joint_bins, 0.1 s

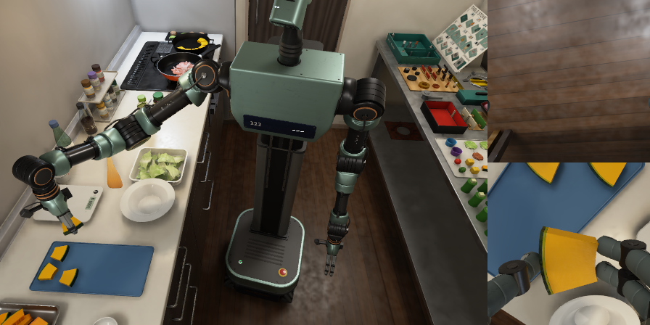R joints 35 48 72 42 -110 109, 514 -568 1044, 3 0 -100, -55 -83 -2, 42, tips 0 -30 145, 12 29 147, -12 29 147. L joints -17 6 43 -1 -20 1, 139 316 504, 10 9 -99, -99 4 -9, 126, tips 0 75 145, 12 -74 147, -12 -74 147. Torso joints 796. Base. Camera 879 67 1875, -66 -16 -73, -24 97 1

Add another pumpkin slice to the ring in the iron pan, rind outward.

128 128 128 127 128 129 56 128 128 128 128 128 128 128 128 128 128 128 128 128 128 128 255 128 128 128 128 128 128 128 128 128 128 128 128 128
